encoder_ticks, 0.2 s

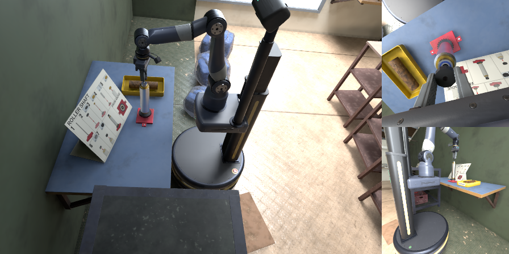R joints -6 19 79 0 82 -161, 477 45 1036, -1 0 -100, 22 97 0, 32. Torso joints 428. Base. Camera 402 1119 1938, -13 -63 -77, -99 7 11
1980,2267,2944,2050,2985,214,32,428,0,0,2048

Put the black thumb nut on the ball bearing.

1979,2268,2956,2050,2972,216,0,428,0,0,2048
